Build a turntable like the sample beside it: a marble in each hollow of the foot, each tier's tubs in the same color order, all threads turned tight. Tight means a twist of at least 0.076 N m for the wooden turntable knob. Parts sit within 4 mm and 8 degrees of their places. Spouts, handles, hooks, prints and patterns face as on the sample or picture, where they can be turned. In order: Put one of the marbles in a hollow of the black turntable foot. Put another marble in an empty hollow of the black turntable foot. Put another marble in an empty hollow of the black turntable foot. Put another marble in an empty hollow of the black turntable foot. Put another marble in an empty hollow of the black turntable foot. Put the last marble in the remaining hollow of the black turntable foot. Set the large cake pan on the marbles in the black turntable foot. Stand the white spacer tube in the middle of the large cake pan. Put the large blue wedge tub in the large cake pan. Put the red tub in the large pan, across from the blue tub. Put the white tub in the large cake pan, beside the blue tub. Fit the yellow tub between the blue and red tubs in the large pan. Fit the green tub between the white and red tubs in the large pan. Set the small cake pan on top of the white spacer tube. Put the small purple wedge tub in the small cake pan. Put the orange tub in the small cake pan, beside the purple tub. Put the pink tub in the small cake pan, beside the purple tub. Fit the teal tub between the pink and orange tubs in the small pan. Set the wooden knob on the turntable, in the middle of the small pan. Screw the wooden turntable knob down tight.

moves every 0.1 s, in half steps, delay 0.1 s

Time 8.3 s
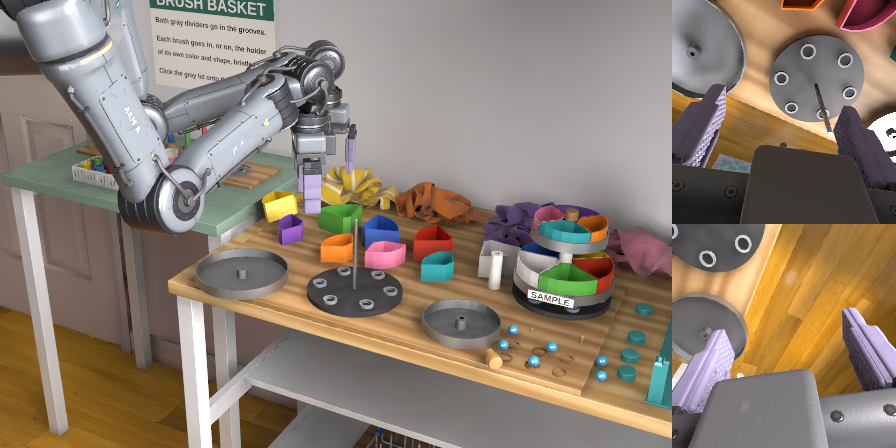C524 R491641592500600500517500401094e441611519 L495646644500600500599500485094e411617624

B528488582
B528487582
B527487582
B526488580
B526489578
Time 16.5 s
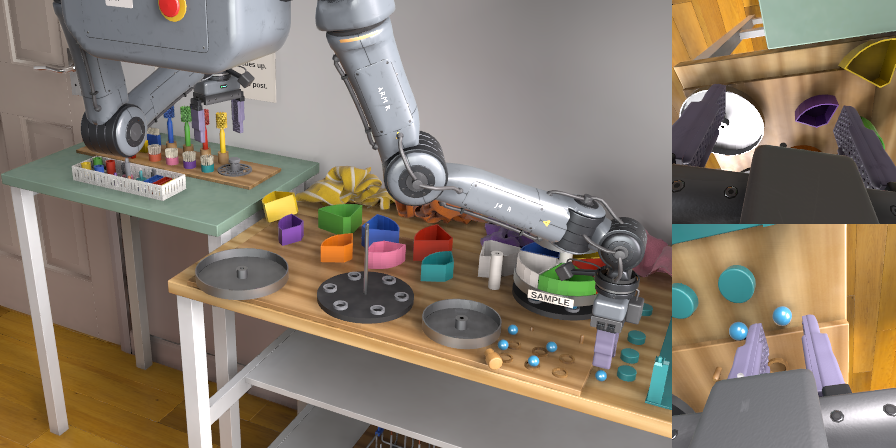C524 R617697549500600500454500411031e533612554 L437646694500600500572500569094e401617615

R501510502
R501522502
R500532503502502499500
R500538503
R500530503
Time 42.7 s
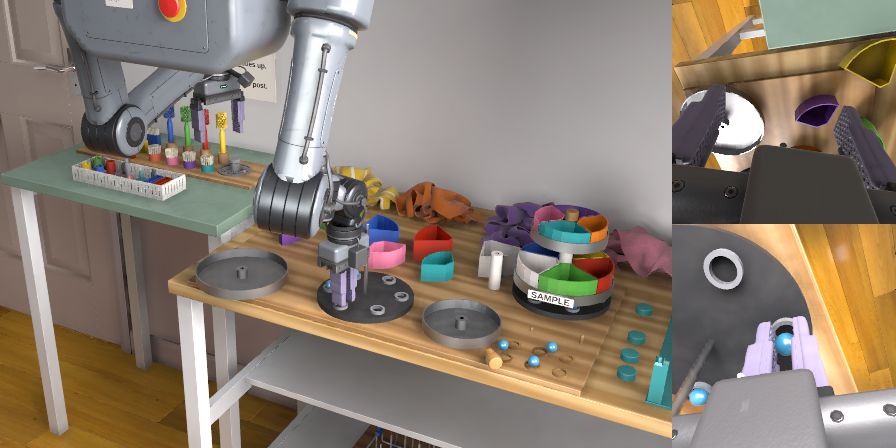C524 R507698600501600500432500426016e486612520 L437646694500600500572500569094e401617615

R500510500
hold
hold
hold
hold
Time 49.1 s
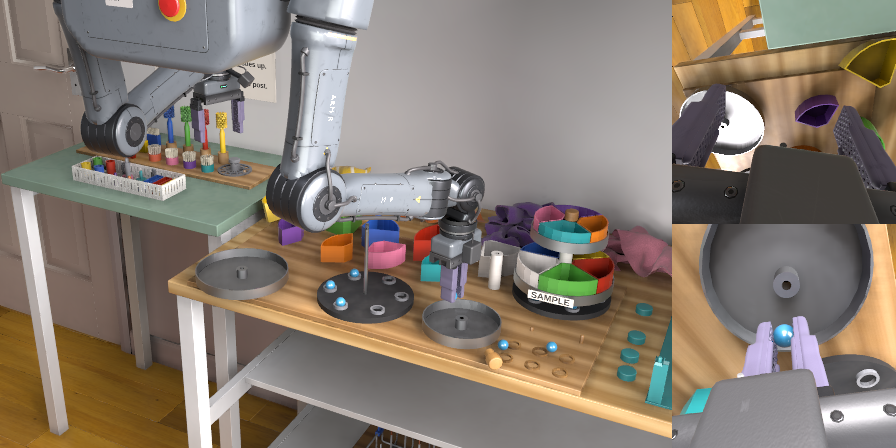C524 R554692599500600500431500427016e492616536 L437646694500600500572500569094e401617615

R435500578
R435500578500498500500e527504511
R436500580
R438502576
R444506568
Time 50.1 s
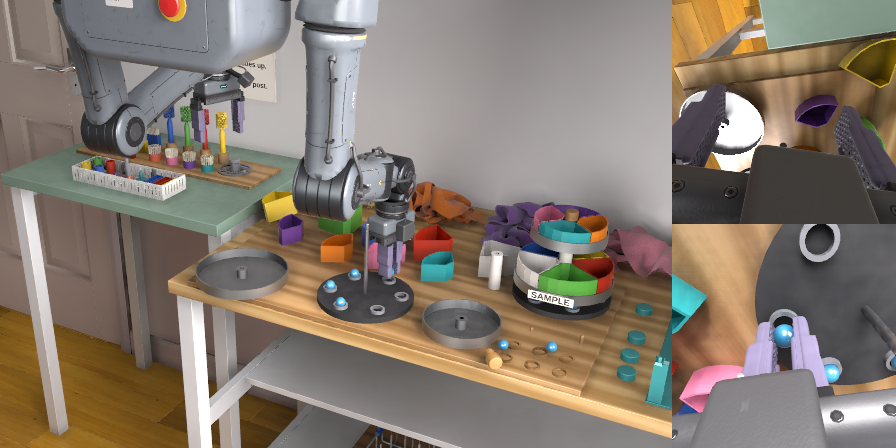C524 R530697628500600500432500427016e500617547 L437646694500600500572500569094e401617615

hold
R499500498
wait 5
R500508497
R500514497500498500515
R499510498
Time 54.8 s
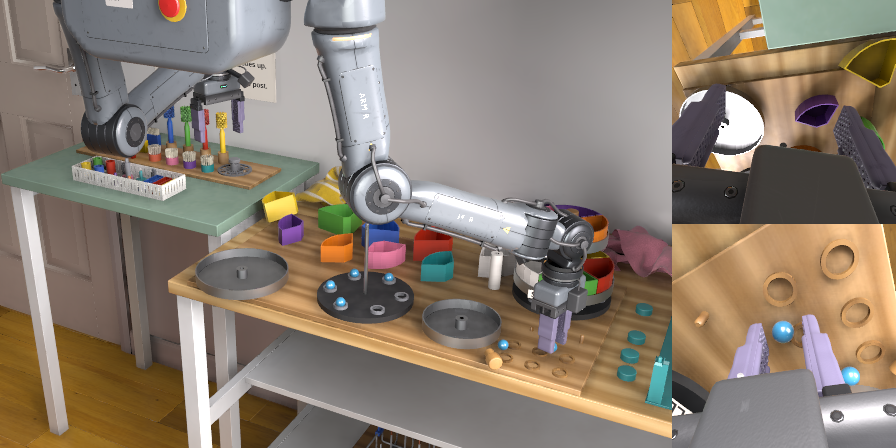C524 R600702567500600500430500429031e518617545 L437646694500600500572500569094e401617615

hold
hold
R500500500500500500469
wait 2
R501500502
hold
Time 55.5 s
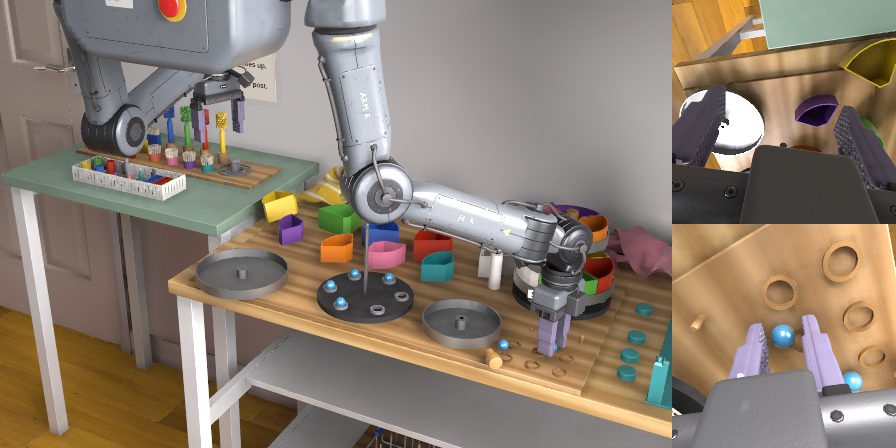C524 R600703567500600500430500429024e518616545 L437646694500600500572500569094e401617615

hold
hold
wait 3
R500486500
R496470501
R483456508
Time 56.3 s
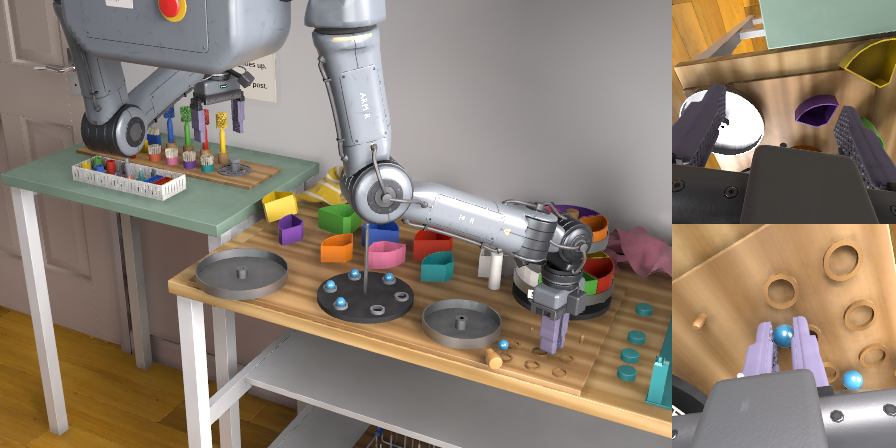C524 R600702568500600500430500429016e518617545 L437646694500600500572500569094e401617615

R469452519
R446468536
R428486548
R417498554
R416500555500498500500
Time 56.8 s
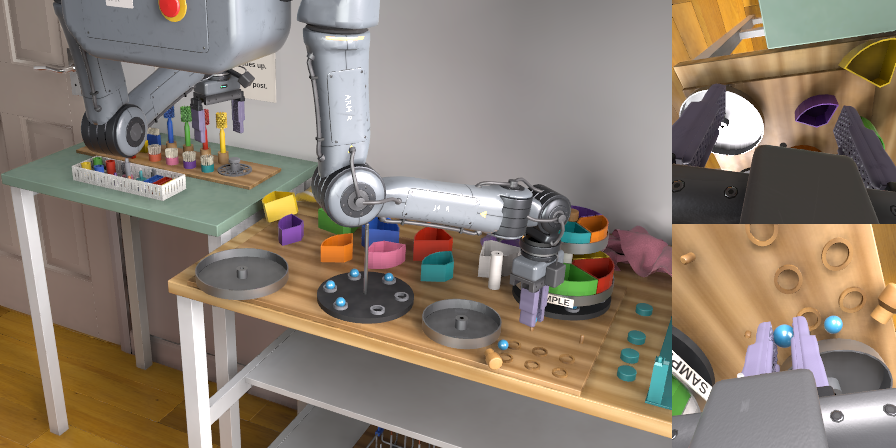C524 R586692576500600500430500429016e502618544 L437646694500600500572500569094e401617615

R419500555
R419500555501498502500
R419500555
R416500555
R417502554500498500500
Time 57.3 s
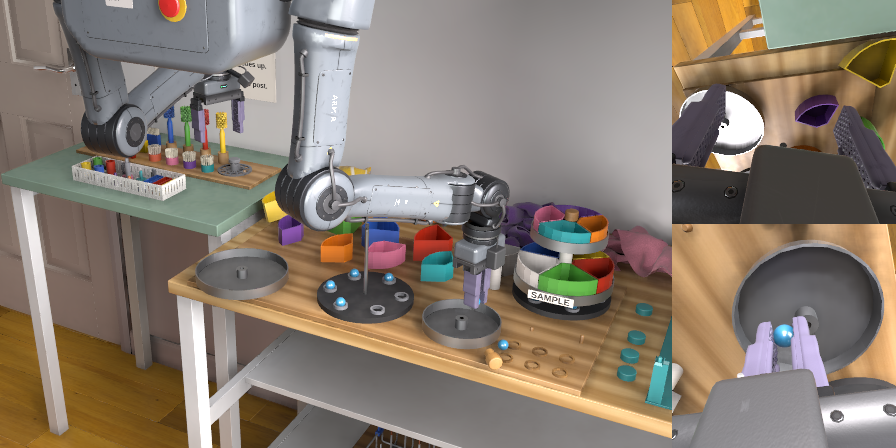C524 R566692590500600500431500428016e494617539 L437646694500600500572500569094e401617615

R419502555
R419500555
R422500553
R433508544500498500500e512500493
R450516533e512500498
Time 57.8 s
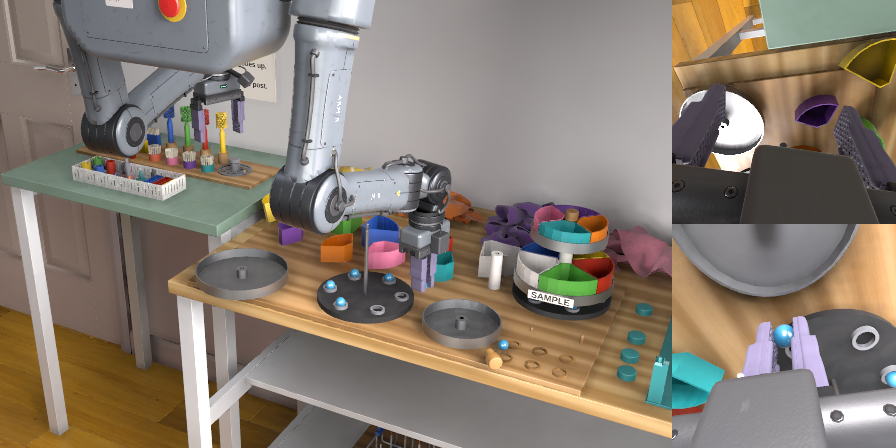C524 R543692606501600500432500427016e493616533 L437646694500600500572500569094e401617615

R472524520e502502509
R489528509e496502511
R498516501e498500507
R502504499e498500501
hold
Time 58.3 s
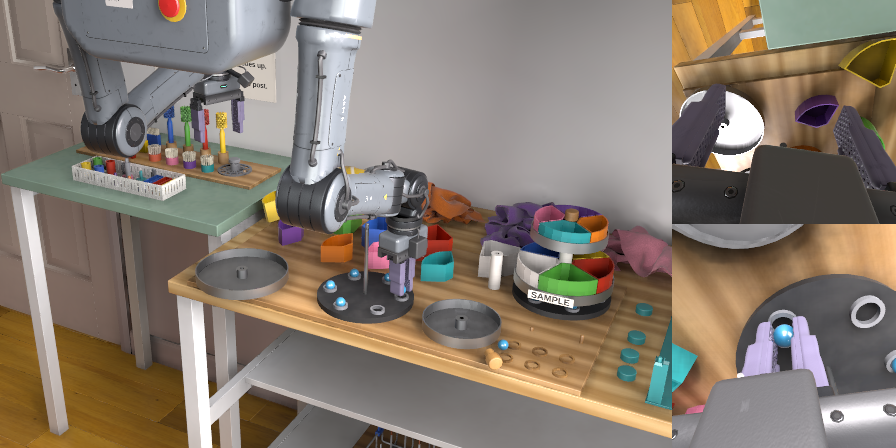C524 R535698610501600500432500427016e495616534 L437646694500600500572500569094e401617615

hold
R500506500
R500514503501500502515
R500510503
hold
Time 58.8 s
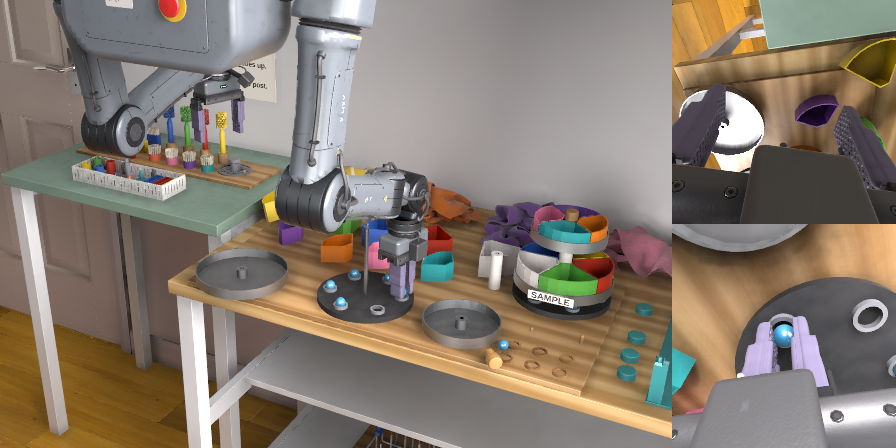C524 R535700611500600500432500426016e494617536 L437646694500600500572500569094e401617615

hold
hold
hold
hold
hold
R502484499
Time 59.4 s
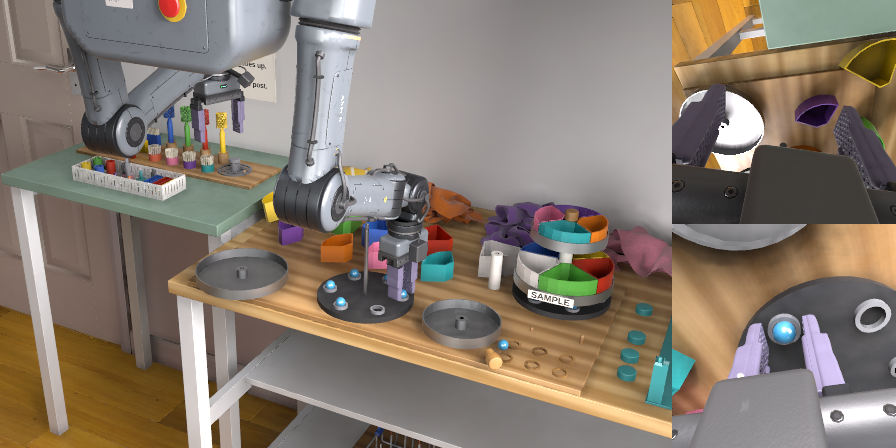C524 R535700611500600500432500427031e494617535 L437646694500600500572500569094e401617615

R505468493500498500500
R521470481500496500500
R540480463500494500500
R557490444500490500500
R572498429500486500500
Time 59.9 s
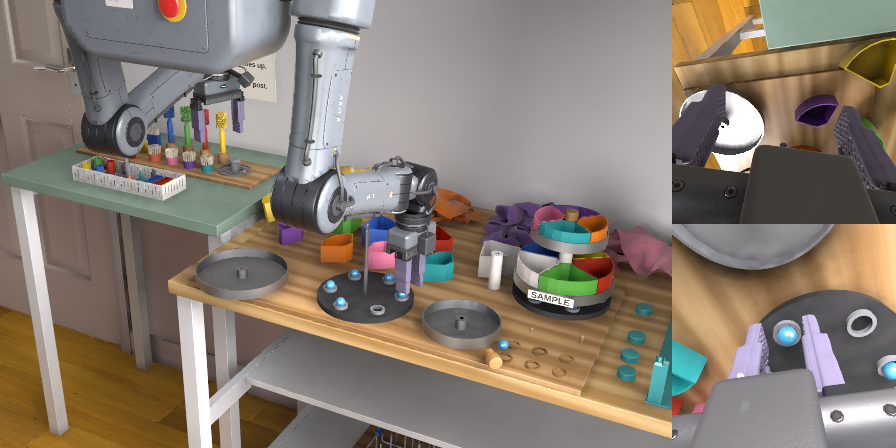C524 R542693604500600500435500424031e491616532 L437646694500600500572500569094e401617615

R578500424500486500500
R578500424499486498500
R578500424499486498500
R578500424500488500500
R576500426500488500500
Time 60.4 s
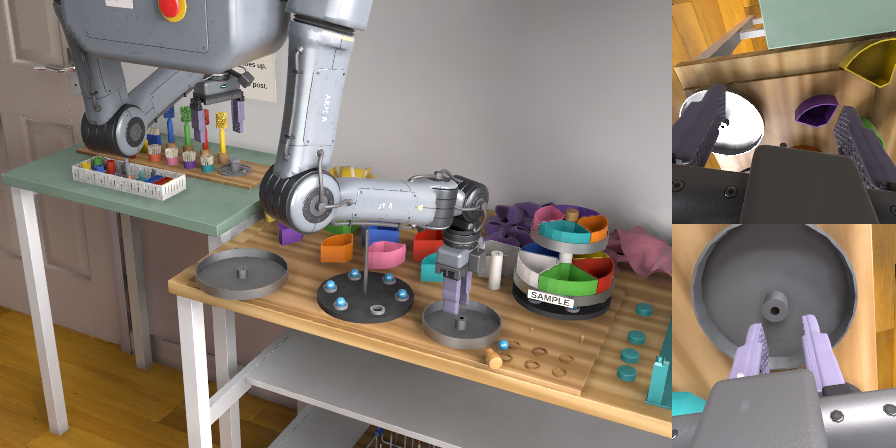C524 R563693583500600500446500416031e490616536 L437646694500600500572500569094e401617615

R573500431499488498500e534506514
R557500446499490498500e532504505
R536498465500494500500e524502504
R514500486e511500501
Re503500497
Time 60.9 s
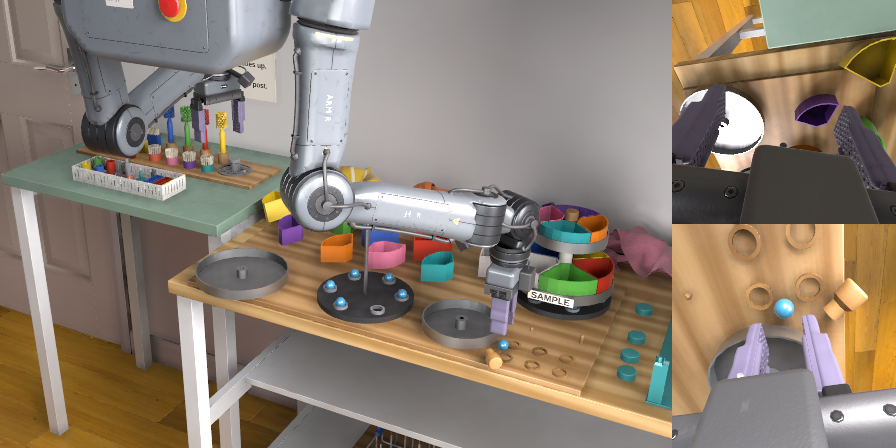C524 R578693569500600501454500411031e496617539 L437646694500600500572500569094e401617615

R500500500
hold
hold
hold
R500510500
R500522500
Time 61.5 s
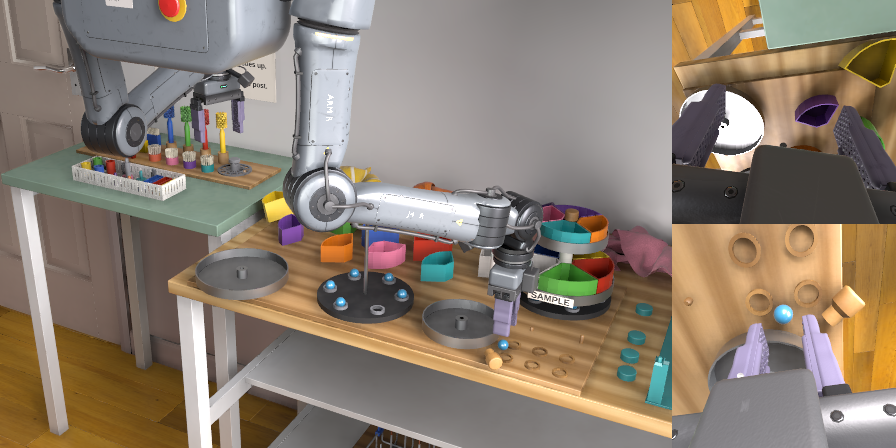C524 R578693569500600500453500412031e496617539 L437646694500600500572500569094e401617615

R500534500
R501540502499500498500
R502532499
R500520500
hold
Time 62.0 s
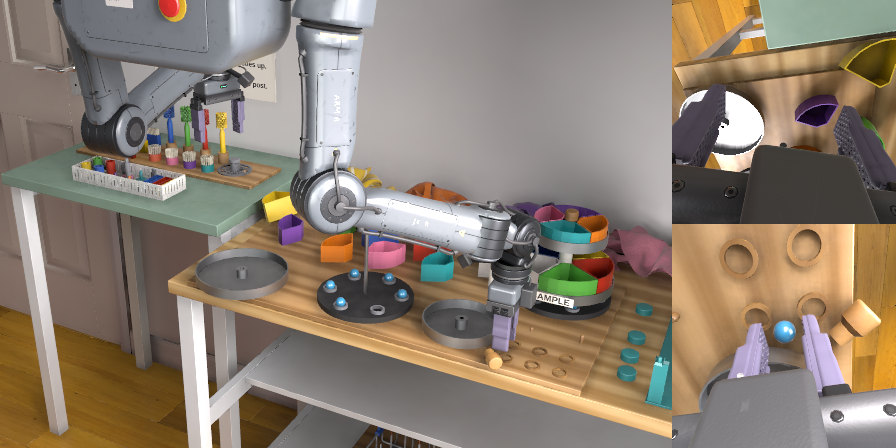C524 R579702569501600500453500412031e500617537 L437646694500600500572500569094e401617615

R500502500
R502500499500500500469
hold
hold
hold
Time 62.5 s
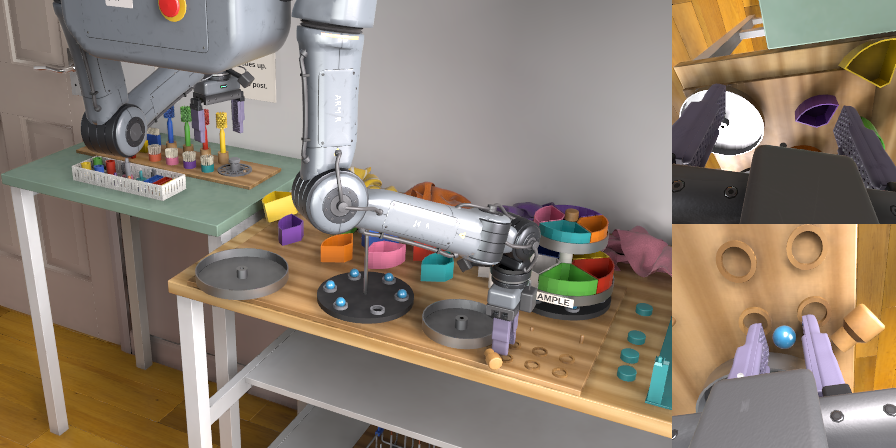C524 R579703569500600500453500412021e500617537 L437646694500600500572500569094e401617615

hold
hold
hold
hold
R498486501
R497470503
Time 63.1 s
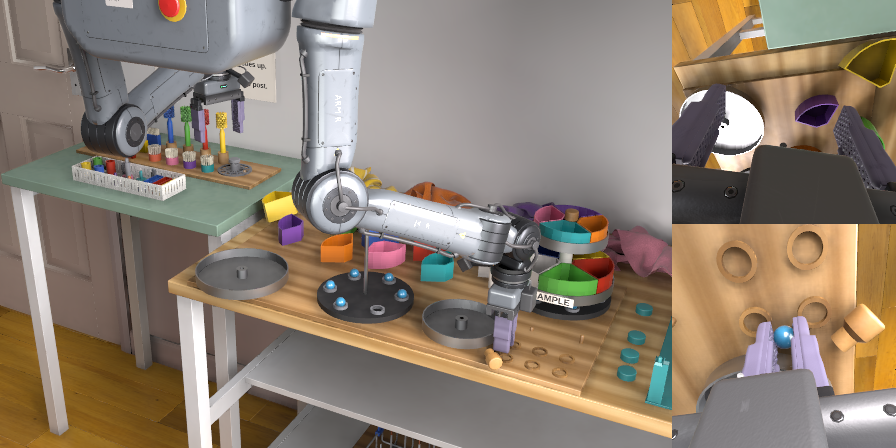C524 R579703569500600500453500412016e500617537 L437646694500600500572500569094e401617615

R489456512
R476452524
R457466545
R441484561
R433496567
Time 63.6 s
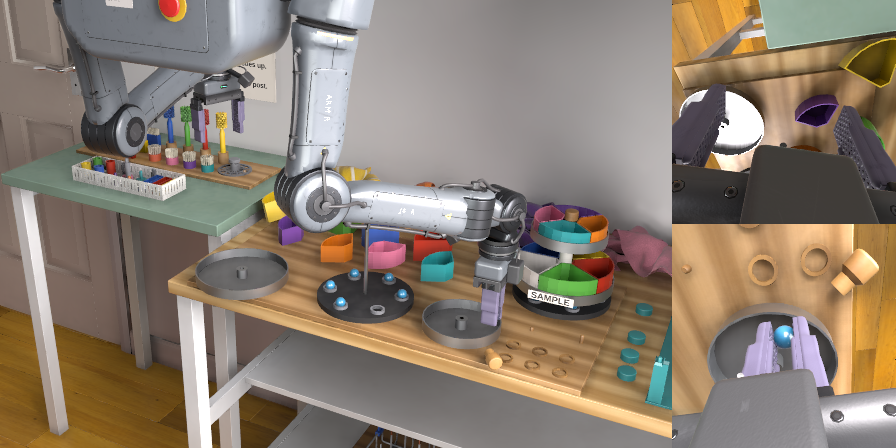C524 R569692578501600499453500412016e492616536 L437646694500600500572500569094e401617615

R429500565
R423500557
R418500548
R412500538
R409502527
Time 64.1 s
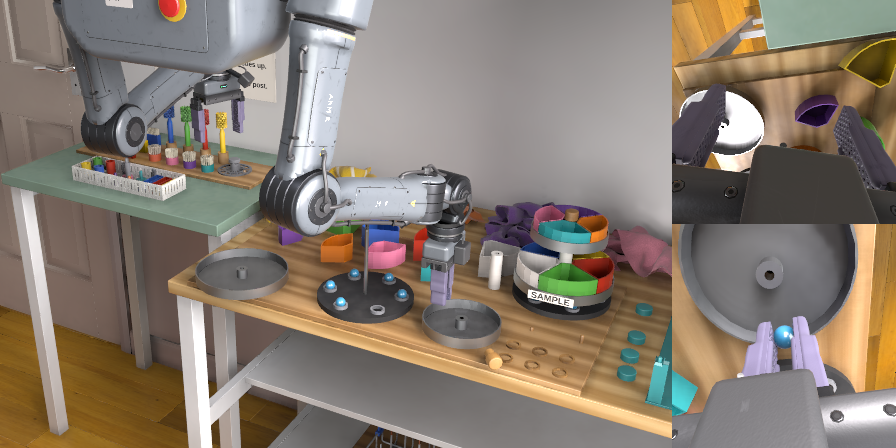C524 R547692593501600499453500412016e489614527 L437646694500600500572500569094e401617615

R404502518
R406502514
R422508509
R444516507
R468524505
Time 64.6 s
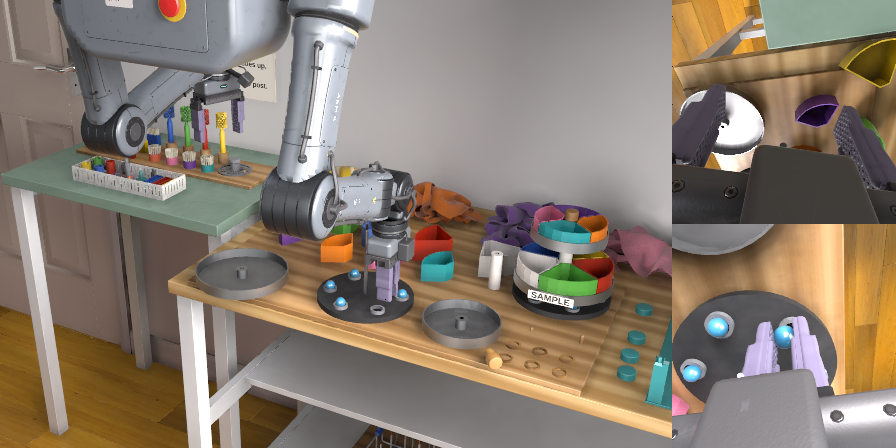C524 R526693596501600499453500412016e490612518 L437646694500600500572500569094e401617615

R487526503
R497516500e504502502
R500506500
hold
hold
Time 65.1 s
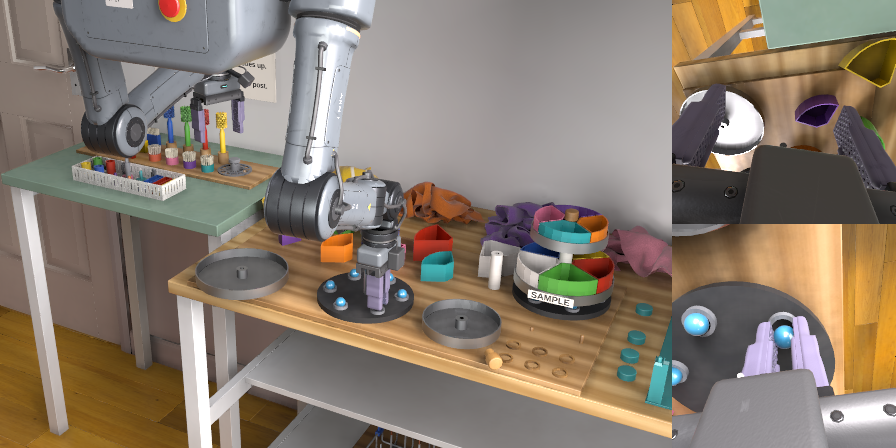C524 R523698597501600500453500412016e491612518 L437646694500600500572500569094e401617615

R501506502
R503514503500500500515
hold
hold
hold
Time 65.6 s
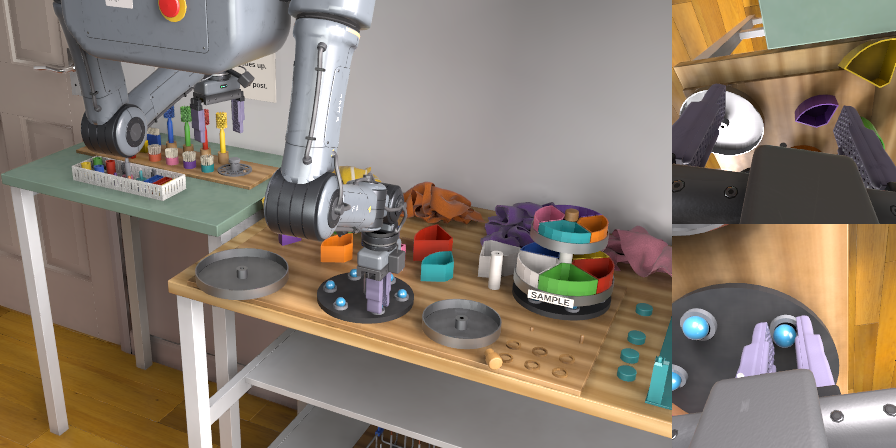C524 R523700597500600500453500411031e491613519 L437646694500600500572500569094e401617615

hold
hold
R500484500
R500462500
R493436503
R482414509500502500493
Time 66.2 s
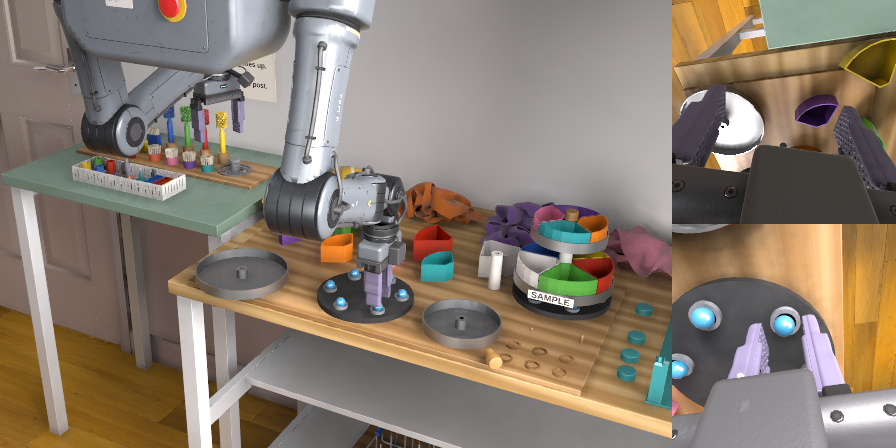C524 R523694597501600500453500412031e491612518 L437646694500600500572500569094e401617615

R465412520500508500500
R444426532500514500500
R424452543498518501500
R412476550498520501500
R411492559501522502500
